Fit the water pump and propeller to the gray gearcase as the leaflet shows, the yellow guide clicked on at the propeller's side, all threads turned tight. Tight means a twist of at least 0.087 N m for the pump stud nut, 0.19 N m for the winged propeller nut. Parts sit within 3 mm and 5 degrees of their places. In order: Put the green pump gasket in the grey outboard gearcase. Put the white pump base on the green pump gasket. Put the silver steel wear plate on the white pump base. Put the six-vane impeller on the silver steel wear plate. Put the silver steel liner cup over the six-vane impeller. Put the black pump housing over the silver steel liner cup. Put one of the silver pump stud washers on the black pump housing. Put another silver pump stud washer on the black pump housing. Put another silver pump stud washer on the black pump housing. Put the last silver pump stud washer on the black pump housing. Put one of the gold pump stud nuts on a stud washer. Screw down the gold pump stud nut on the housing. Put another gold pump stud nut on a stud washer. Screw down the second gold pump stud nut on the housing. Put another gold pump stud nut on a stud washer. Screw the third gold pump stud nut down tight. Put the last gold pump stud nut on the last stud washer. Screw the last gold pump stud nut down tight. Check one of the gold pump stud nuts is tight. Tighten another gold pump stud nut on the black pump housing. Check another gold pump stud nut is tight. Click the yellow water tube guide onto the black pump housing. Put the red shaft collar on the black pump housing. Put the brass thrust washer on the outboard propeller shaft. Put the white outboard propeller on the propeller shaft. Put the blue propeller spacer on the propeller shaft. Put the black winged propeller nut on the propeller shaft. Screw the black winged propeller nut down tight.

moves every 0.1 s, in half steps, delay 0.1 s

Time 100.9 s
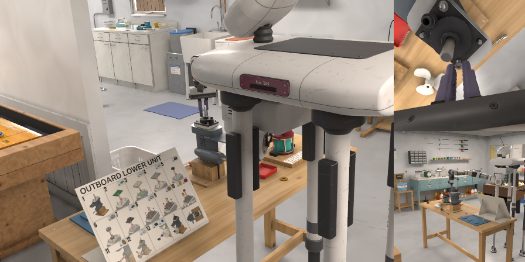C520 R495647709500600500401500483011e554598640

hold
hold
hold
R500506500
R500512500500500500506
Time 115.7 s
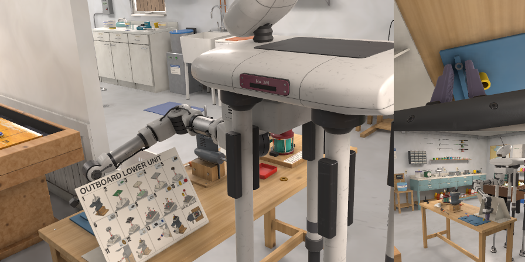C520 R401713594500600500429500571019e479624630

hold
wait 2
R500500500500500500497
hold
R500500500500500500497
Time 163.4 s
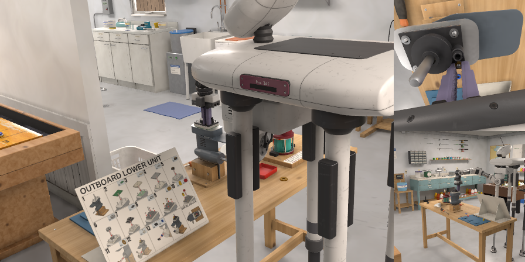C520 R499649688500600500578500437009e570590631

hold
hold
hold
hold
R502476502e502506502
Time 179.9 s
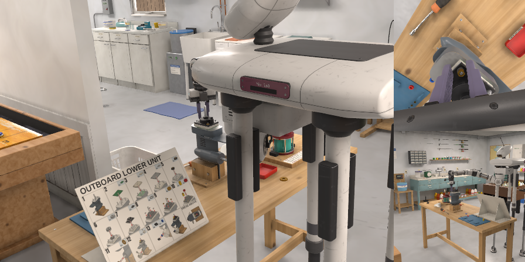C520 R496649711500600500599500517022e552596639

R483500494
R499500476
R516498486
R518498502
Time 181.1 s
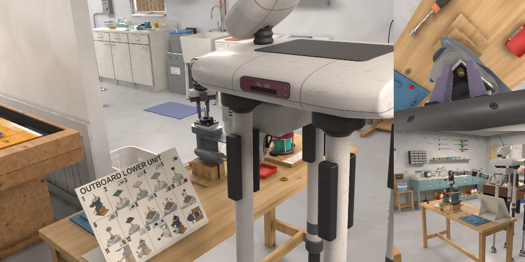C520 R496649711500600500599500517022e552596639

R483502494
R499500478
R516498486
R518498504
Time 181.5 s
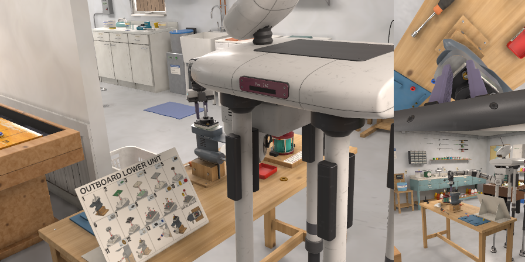C520 R494650711501600500599499517023e551596640

R502500518
R482502516
R483500494
R497500477
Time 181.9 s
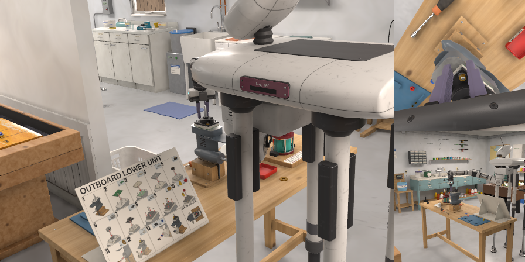C520 R494650712500600500599500517022e549597640

R510498485
R512498500
R511500510
hold
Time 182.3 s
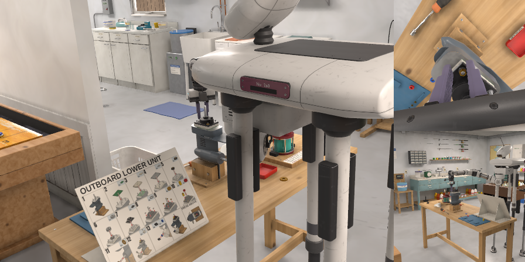C520 R495649710500600500599500517022e552596639

hold
hold
R489500507
R482500512
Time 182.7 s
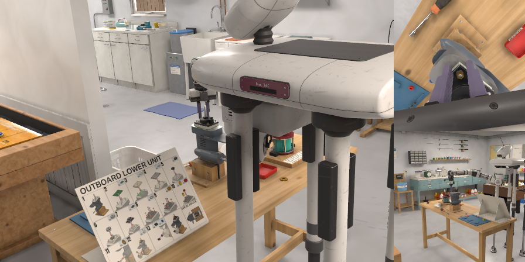C520 R496650711500600500599500517022e551596640

R486500496
R501500478
R516498486
R518498502
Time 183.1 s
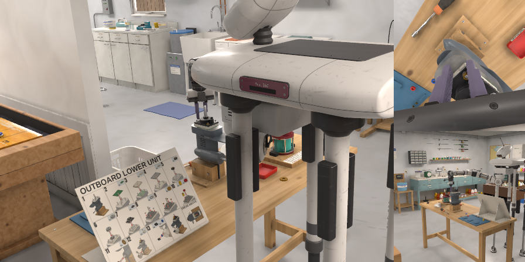C520 R494650711501600500599499517023e551596640

R502500518
R482502516
R483500494
R499498476
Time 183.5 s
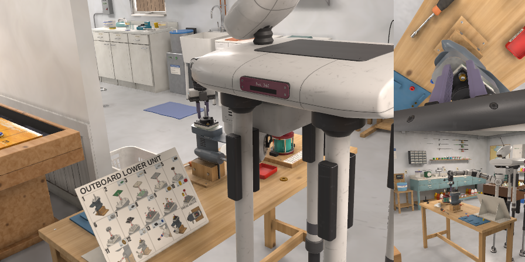C520 R494650712500600500599500517022e549597640

R516498486
R518498504
R502500518
R482504516
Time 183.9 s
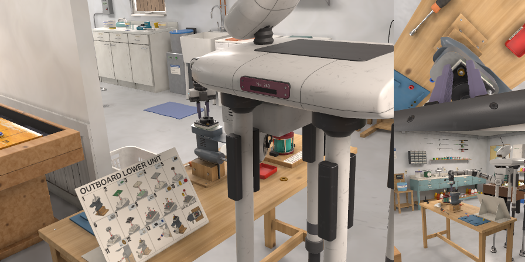C520 R496649711500600500599500517022e552596639

R483502494
R499500478
R516498486
R518498502
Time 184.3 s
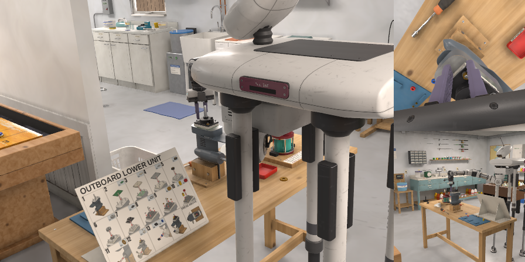C520 R494650711501600500599499517023e551596640

R502500516
R482502516
R483502494
R499500478
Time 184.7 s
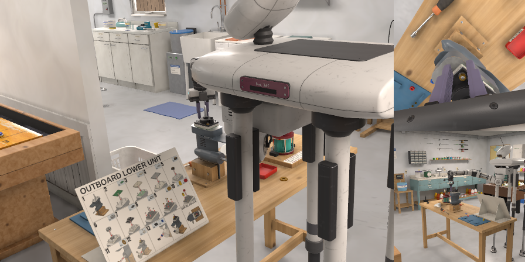C520 R494650712500600500599500517022e549597640

R516498486
R518498502
R502500516
R482502516
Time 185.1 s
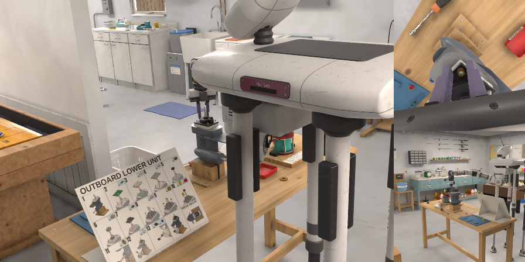C520 R496649711500600500599500517022e552596639

R482500496
R499498478
R516498486
R518498502
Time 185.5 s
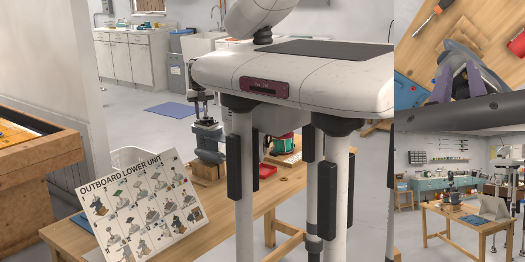C520 R494650711501600500599499517023e551596640

R502500516
R482504516
R483502494
R499498478
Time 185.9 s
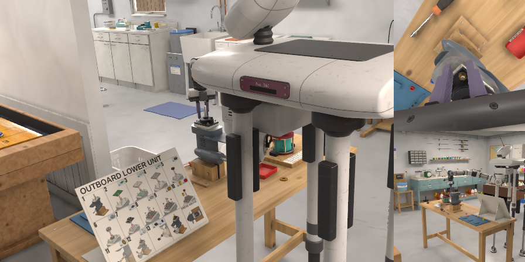C520 R494650712500600500599500517022e549597640

R516498486
R518498504
R502500518
R482502516
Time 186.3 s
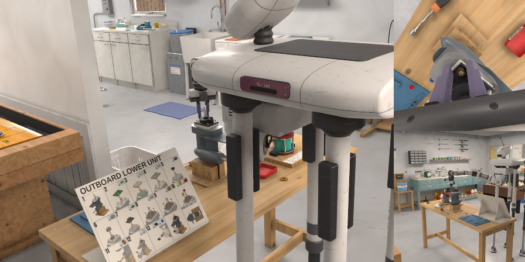C520 R496649711500600500599500517022e552596639

R483502494
R499500476
R516498486
R518498502
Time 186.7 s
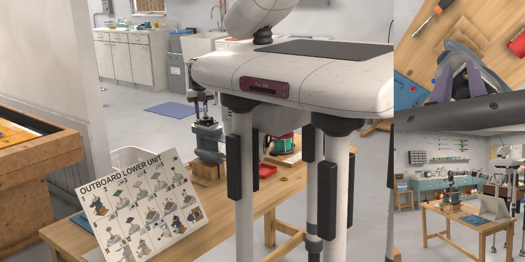C520 R494650711501600500599499517023e551596640

R502500518
R482502516
R483500494
R497500477
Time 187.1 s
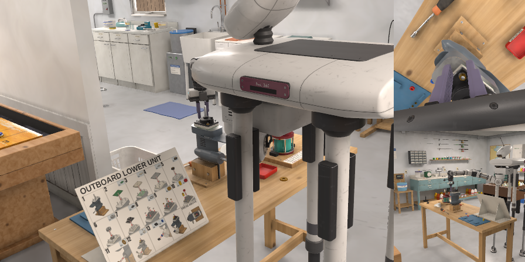C520 R494650712500600500599500517022e549597640

R512498485
R512498500
R509500509
hold
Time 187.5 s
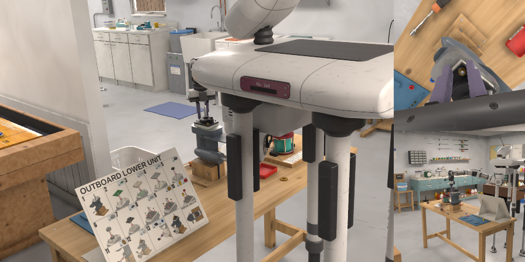C520 R495649710500600500599500517022e552596640

hold
hold
R491500507
R482500512
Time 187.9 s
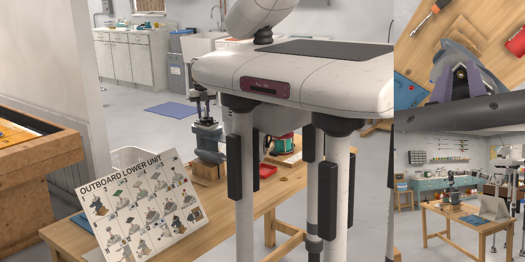C520 R495650711500600500599500517022e551596640

R486500496
R501500478
R516498486
R520498503
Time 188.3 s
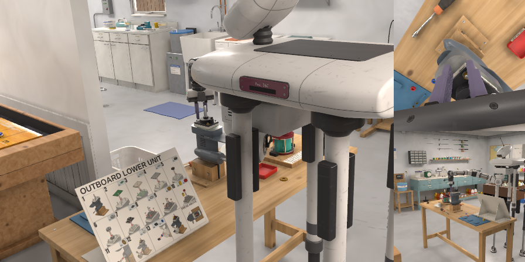C520 R494650711501600500599499517023e551596640

R504500517
R482502516
R481500493
R497498477
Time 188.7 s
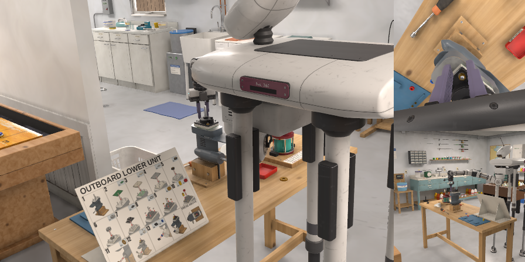C520 R494650712500600500599500517022e549597640

R516498486
R518498502
R504500517
R482504516
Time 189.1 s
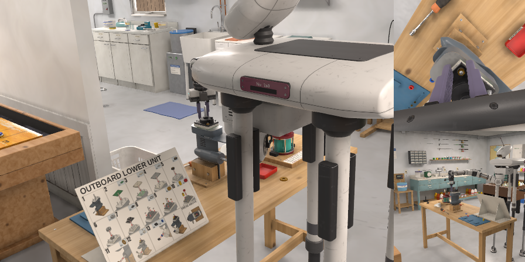C520 R496649711500600500599500517022e552596639

R483502494
R497498477
R516498486
R518498502
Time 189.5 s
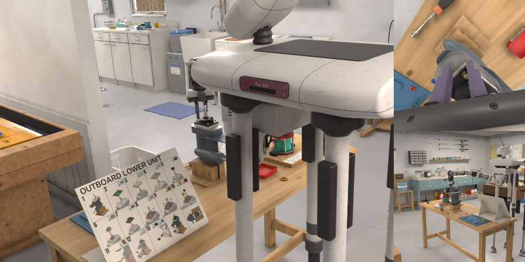C520 R494650711501600500599499517023e551596640

R504500517
R482502516
R480502495
R497500477500500500492
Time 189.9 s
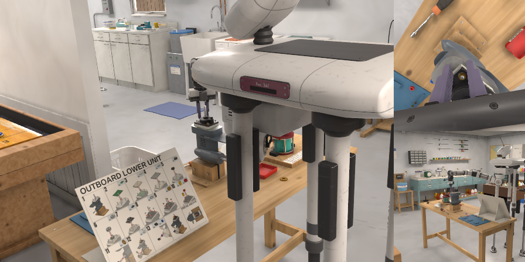C520 R494650712500600500599500517022e549597640

R512498483
R517498492
R510498503
hold
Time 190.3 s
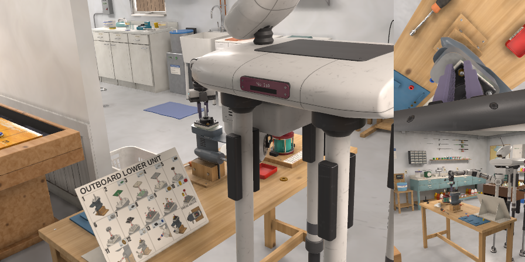C520 R495650710500600500599500517014e552596639

hold
hold
hold
hold
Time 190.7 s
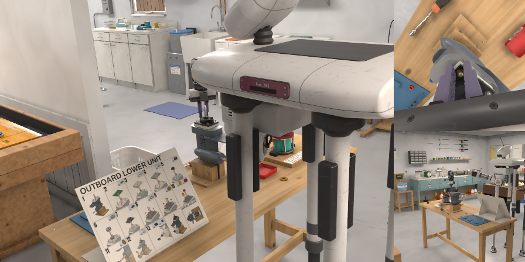C520 R495650711500600500599500517014e552596640

hold
hold
R502500500
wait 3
R499500496500454500500
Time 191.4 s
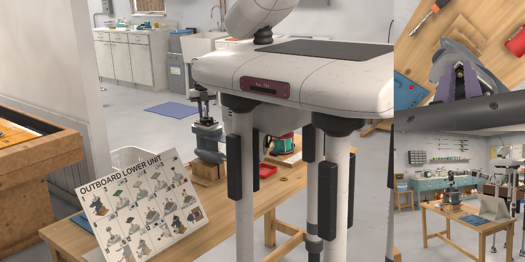C520 R496650711500600500599500517014e552596640

R499500492500414500486
R499500494500430500500
R500500498500472500500
hold
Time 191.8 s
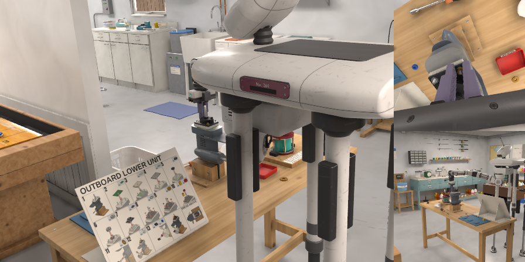C520 R495650710500600500583500556011e553597640

hold
hold
R504500501500532500500
R504500501500558500500
R504502501500548500500
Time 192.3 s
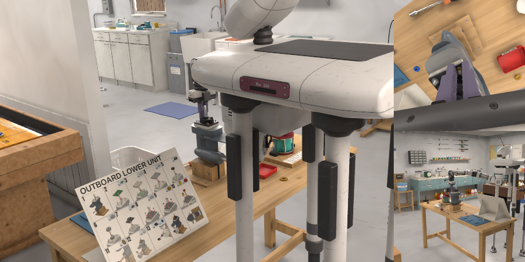C520 R495650710500600500590500544010e553597640

hold
hold
hold
R504500501500532500500
